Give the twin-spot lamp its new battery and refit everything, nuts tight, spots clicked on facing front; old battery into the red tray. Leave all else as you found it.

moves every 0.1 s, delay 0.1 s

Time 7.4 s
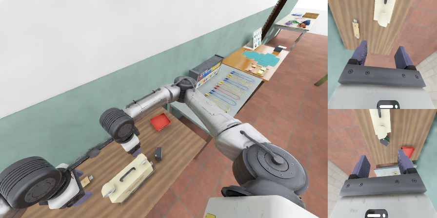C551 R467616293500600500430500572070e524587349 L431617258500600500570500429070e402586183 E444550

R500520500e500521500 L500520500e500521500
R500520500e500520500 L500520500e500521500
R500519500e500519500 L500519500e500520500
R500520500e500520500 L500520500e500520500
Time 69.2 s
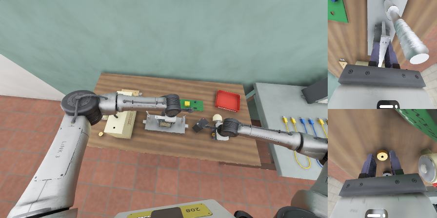C566 R583679284500600500511500599037e645593248 L510653302500600500489500401017e432588289 E493566

R483445504 L500452500e497470504
R475446506 L500446501
R467450508 L497447502
R461454509 L492454501
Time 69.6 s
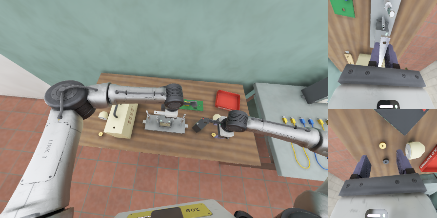C566 R577656285500600500511500599067e646587250 L510634302500600500489500401017e430576290 E493566

R456458510e476501541 L477467502
R453462511e469501546 L462479504
R449466512e463501549 L449490506
R447469512 L443498506
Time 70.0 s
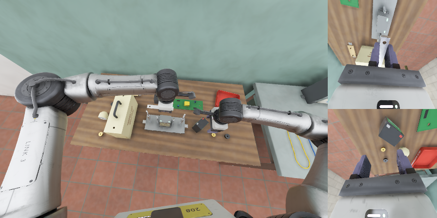C566 R559638289500600500511500599067e637587265 L501619303500600500489500401017e421568289 E493566

R447472512 L441504506
R446473512 L441506506e450501475
R445476512 L441508506e453501473
R444478513 L441509506e457503471
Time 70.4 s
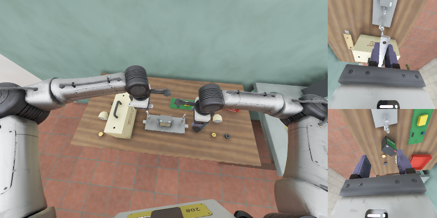C566 R537626295500600500511500599067e617587285 L476620306500600500489500401017e399568279 E493566

R444483513 L444510505e462504471
R444486513 L449508505e467503472
R446497512 L460506505e476501478
R452511511 L473504503
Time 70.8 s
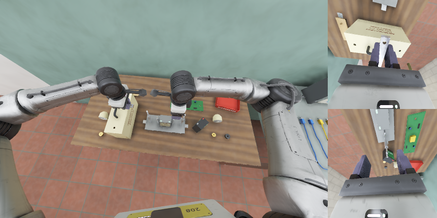C566 R512618300500600500511500599067e593584299 L452623308500600500489500401017e382570267 E493566

R468528507 L487501501
R484543504
R495555502
R499560500
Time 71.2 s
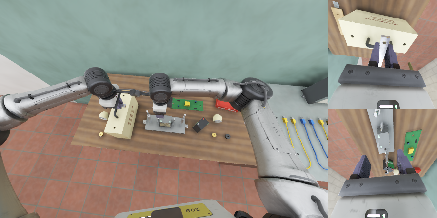C566 R497628304500600499511500599067e579590301 L445624309500600500489500401017e378570263 E493566

R501560500
R501557500
R501548500
R500536499e498514494
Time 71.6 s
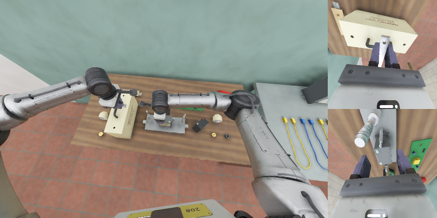C566 R497653304500600499511501599067e578603297 L445624309500600500489500401017e378570263 E493566

R500524500 L500500501
R500516501501500500460
R500508500500500500460
R500502499500500500460
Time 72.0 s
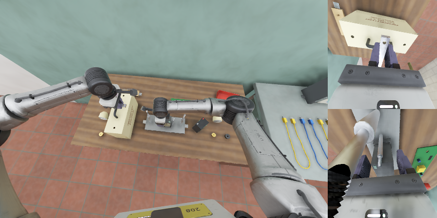C566 R497665304500600500511500599067e578608295 L445624309500600500489500401017e378570263 E493566

L500500500
R500499501500500500460
R500499501500500500460
R500500500500500500490
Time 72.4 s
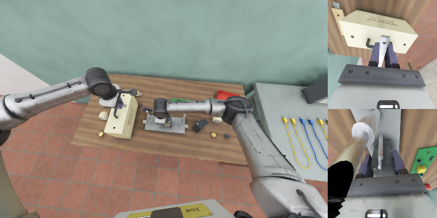C566 R497666304500600500511500599047e578609295 L445624309500600500489500401017e378570263 E493566

R500500500500500500490
R500500500500500500490
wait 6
R500489500
R500476500
R499461500
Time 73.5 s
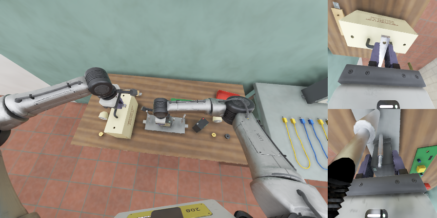C566 R497663304500600501511500599047e578608295 L445624309500600500489500401017e378570263 E493566

R499450501
R500442502
R501438501
R501437501e499468510
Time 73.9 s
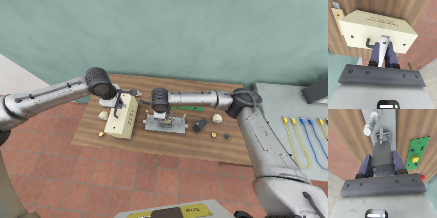C566 R497642303500600500511500599047e579600299 L445624309500600500489500401017e378570263 E493566

R502438502e500466509
R510441505e507465507
R521448509500501500500e520462503
R537461514500502500500e535463497
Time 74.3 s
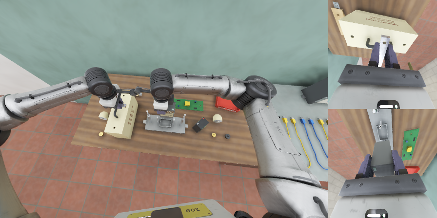C566 R500617305500600500511500599047e580586302 L445624309500600500489500401017e378569263 E493566

R549475518500502499500e546475490
R555491520500502499500e550491484
R556500520500503499500e550497480
R556508520500504499500e548502477
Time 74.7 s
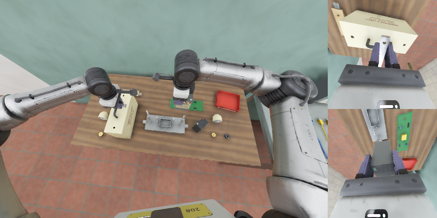C566 R521610312499600500514500599047e597576298 L445624309500600500489500401017e378570263 E493566

R556512520500503499500e544505475
R555516520500503499500e540506474
R554517520500503499500e536505474
R554519519500503499500e531504475
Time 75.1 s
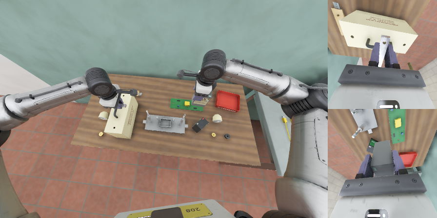C566 R544617320499600500519500598047e617579288 L445625309500600500489500401017e378570263 E493566

R553520519500504499500e527504476
R553521519500504499500e524503477
R553521519500503499500e520505479
R553521519500503499500
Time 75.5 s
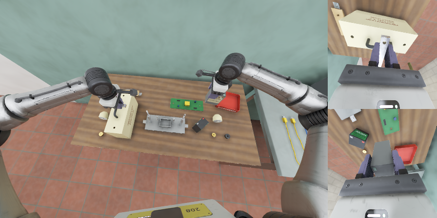C566 R567626328499600500524500597047e629580277 L445624309500600500489500401017e378570263 E493566

R552521519500503499500
R552522519500503499500
R552523519500503499500
R551524519500503499500
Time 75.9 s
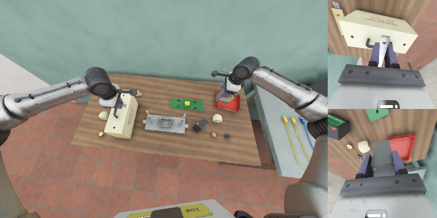C566 R590637336499600500527500596047e635583269 L445624309500600500489500401017e378570263 E493566

R549525518
R541524516
R531522512
R516521507
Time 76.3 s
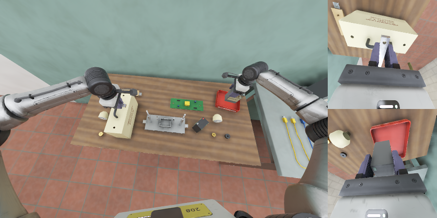C566 R609648343500600500529500596047e636586267 L445624309500600500489500401017e378570263 E493566

R505518503500501500500
R499509502
hold
hold
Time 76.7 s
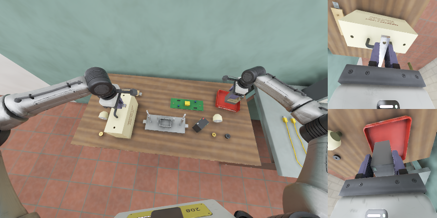C566 R612655344499600500530500595047e635589268 L445624309500600500489500401017e378570263 E493566

hold
R500508500500499499500e498500503
R499518501
R499521501
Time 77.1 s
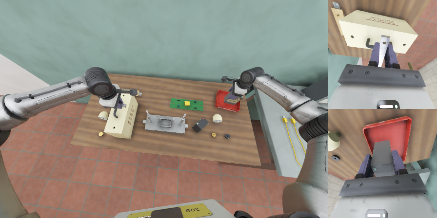C566 R612658344500600500529500596047e635589268 L445624309500600500489500401017e378570263 E493566

R500517501
R501513501
R501512500500500499515
R501507500
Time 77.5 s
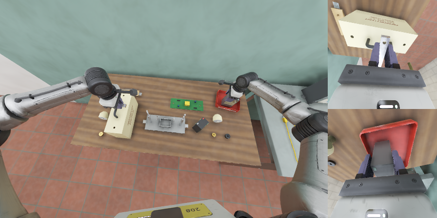C566 R611666344499600500529500596047e633593269 L445624309500600500489500401017e378570263 E493566

hold
hold
hold
hold
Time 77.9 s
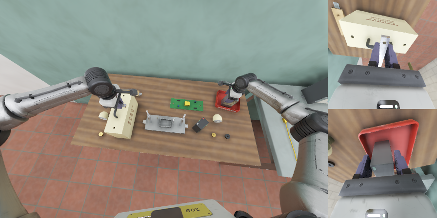C566 R612667344500600500530500596060e632594270 L445624309500600500489500401017e378570263 E493566

hold
hold
hold
R500487500500500500506
R499472500
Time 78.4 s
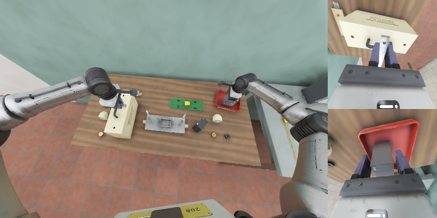C566 R612667344500600500529500596062e632594269 L445624309500600500489500401017e378570263 E493566

R498457498500505500500
R493451494499513500500
R486456488500523500500
R479468482500531501500e510485491
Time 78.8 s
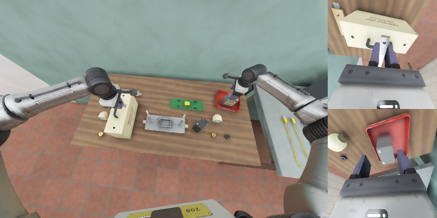C566 R609648342501600500541500591068e636588267 L445624309500600500489500401017e378570263 E493566

R475479477499536501500
R474486476499538500500
R473493475500537500500
R472497475500537500500
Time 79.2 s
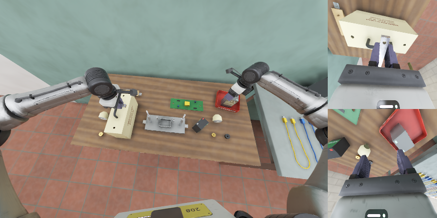C566 R599640333501600500582499558068e640583263 L445625309500600500489500401017e378570263 E493566

R472500475499537501500
R472500475500538501500
R473502475500538500500
R473504475499538500500
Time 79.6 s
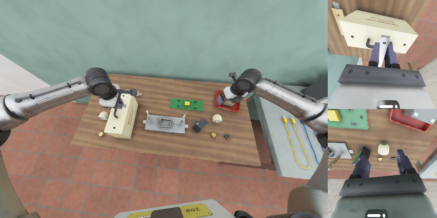C566 R587640322500600501600500506068e641584261 L445624309500600500489500401017e378570263 E493566

R472505476499537501500e498504502
R472506475500537501500e497504503
R472509475500537500500e496507504
R472513474500536500500
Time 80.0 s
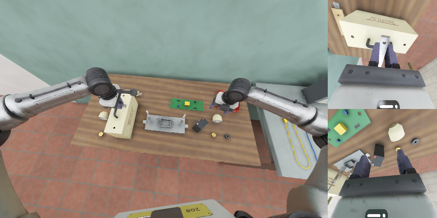C566 R575642311500600500588500453068e640586261 L445624309500600500489500401017e378570263 E493566

R473521476500529500500
R477529479500521500500
R486529487500512500500
R495523495
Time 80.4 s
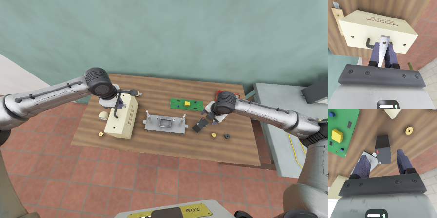C566 R565652301500600500564500424068e637593264 L445625309500600500489500401017e378570263 E493566

R500513500
hold
hold
hold
R501509500
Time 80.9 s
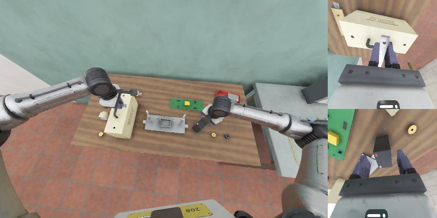C566 R564657301500600500563500423068e635596264 L445625309500600500489500401017e378570263 E493566

R501519499499499500500
R500522499
R499519500
R500516500
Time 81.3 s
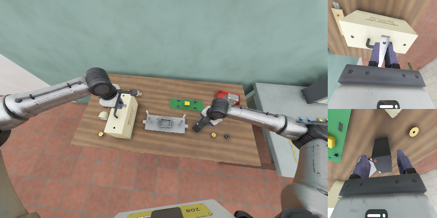C566 R564663301500600499564499423068e635599264 L445625309500600500489500401017e378570263 E493566

R500512500
R500507500
hold
hold
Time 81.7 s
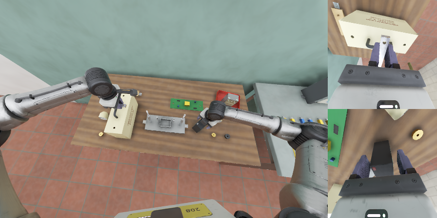C566 R564668301500600499564499423068e634601264 L445625309500600500489500401017e378570263 E493566

R500499500501500500460
R500500500501500500460
R500500500500500501460
hold
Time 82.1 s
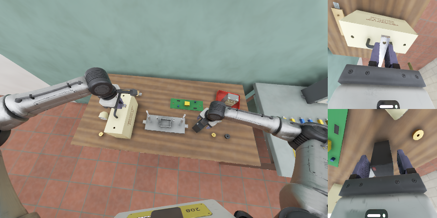C566 R564668301500600500564500423068e634601263 L445625309500600500489500401017e378570263 E493566

R500500500500500500460
R500500500500500500460
R500500500500500500490
R500500500500500500490
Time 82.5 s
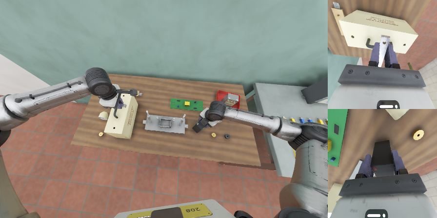C566 R564668301500600500564500423047e634601263 L445625309500600500489500401017e378570263 E493566

R500500500500500500490
hold
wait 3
R500487500500499500500e503491502
R500471500500497500500
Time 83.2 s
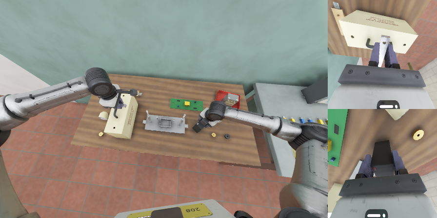C566 R564668301500600500564500423047e634601263 L445625309500600500489500401017e378570263 E493566

R499453502500492500500
R497441502500485500500
R494437501500475501500
R492439501500467501500
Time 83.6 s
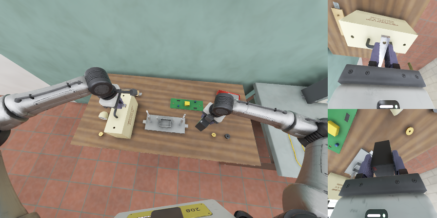C566 R563648301500600500576500435047e636594265 L445624309500600500489500401017e378570263 E493566

R489443502500463500500
R484446502500462500500e491479518
R478448502500462500500e487481522
R473451502499462500500e480483527
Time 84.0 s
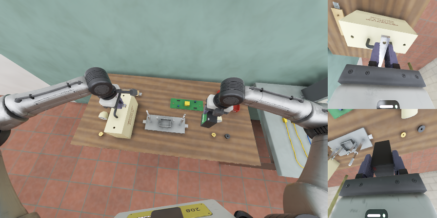C566 R558625301500600500599500483047e634585270 L445624309500600500489500401017e378570263 E493566

R466456502499461501500e473484531
R460463503500461501500
R453474503500462500500
R448484502500462500500e454488535
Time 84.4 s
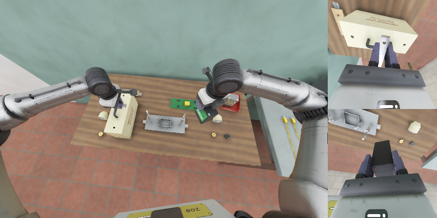C566 R543608302500600500592500540047e623578282 L445624309500600500489500401017e378570263 E493566

R446493502500462500500e454486531
R447499503500462500500e453491527
R447505503499462500500e449500524
R447512502499464500500e448506520
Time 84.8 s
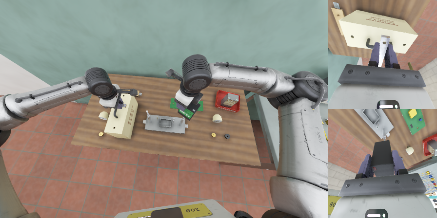C566 R520607303500600500556500583047e603574296 L445624309500600500489500401017e378570263 E493566

R450522501500468500500e451511515
R456533502500474500500e458518509
R470546502500484500500e472526503
R484555501500492500500e486529498
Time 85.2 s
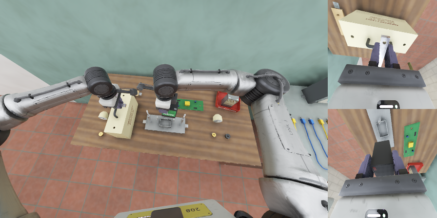C566 R500619304499600500515500599047e583580303 L445624309500600500489500401017e378570263 E493566

R496560500e495531495
R501559500e498534492
R502553500e499536490
R501545500e498529491
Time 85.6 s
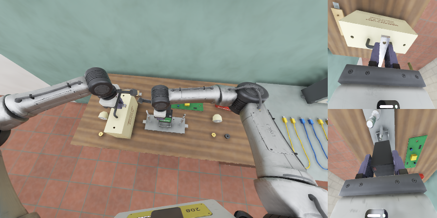C566 R497644304499600500511500599047e579593301 L445624309500600500489500401017e378570263 E493566

R501532500e498518494
R501519501e498510497
R501508501e499504499
Re499500500
